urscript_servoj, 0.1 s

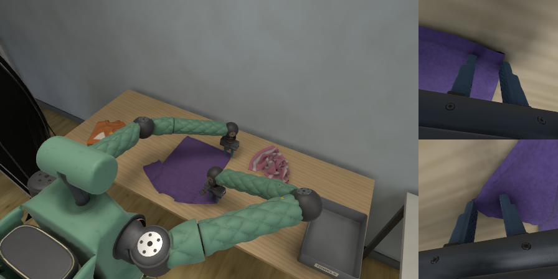R joints 97 47 -125 123 -103 62 -94, 604 -193 28, 0 2 -100, 14 99 2, 32. L joints 80 5 -97 55 85 -78 -128, 944 -112 25, 0 1 -100, 0 -100 -1, 33. Torso joints 698. Base. Camera -180 -585 1332, 63 34 -70, 49 -87 1
servoj([1.7000, 0.8195, -2.1744, 2.1467, -1.7982, 1.0803, -1.6402]) # right
rq_move(180) # right
servoj([1.3954, 0.0802, -1.6894, 0.9685, 1.4849, -1.3644, -2.2323]) # left
rq_move(179) # left
set_torso([0.698])
set_base([0.000, 0.000, 0.0000])

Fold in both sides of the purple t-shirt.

servoj([1.6909, 0.8246, -2.1760, 2.1448, -1.8033, 1.0702, -1.6449]) # right
servoj([1.3926, 0.0708, -1.6940, 0.9579, 1.4799, -1.3684, -2.2395]) # left
set_base([0.000, 0.000, 0.0003])
